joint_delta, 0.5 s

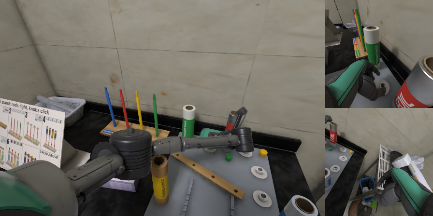R joints 35 101 -14 138 79 -72 56, 394 -301 1102, 0 0 -100, 99 -14 0, 11, tips 14 28 124, 15 65 125, 7 44 74, -10 41 66, -22 39 60. L joints 69 9 -80 58 18 -94 155, 654 122 868, 57 1 -82, 2 -100 0, 23, tips 15 -20 124, 15 -74 125, 6 -43 75, -10 -40 67, -21 -39 60. Torso joints 285. Base. Head 29 28. Camera 117 44 1361, 73 43 -54, 48 -88 -4

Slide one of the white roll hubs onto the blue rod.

R501501500501500500501501t499500500i500500501m500500500r500500499l500500500 L476456495397480567505501t500500500i500500500m500499500r500500500l500500500 B500500500
